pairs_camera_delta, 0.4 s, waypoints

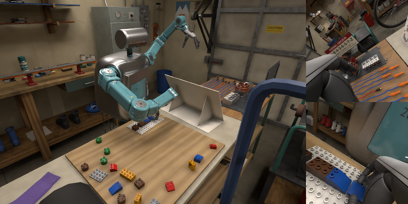R -15 113 1184, -19 96 21, -77 -27 58, 16, tips 17 25 107, 17 67 108, 7 45 63. L 305 -453 1459, 0 89 45, -89 -21 41, 96, tips 15 12 123, 21 -106 124, 4 -106 125. Base. Camera 657, 1 -89 -45

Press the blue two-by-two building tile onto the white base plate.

R: position x=+0 y=+0 z=+0 rotation rx=-0.4 ry=-0.6 rz=+0.3 grip=-15 thumb thumb_x=+0 thumb_y=+11 thumb_z=-5 index index_x=+2 index_y=-13 index_z=-6 middle middle_x=+0 middle_y=+0 middle_z=+0 | L: position x=+0 y=+0 z=+0 rotation rx=+0.1 ry=-0.1 rz=+0.2 | base forward=+0 left=+0 turn_left=+0.0
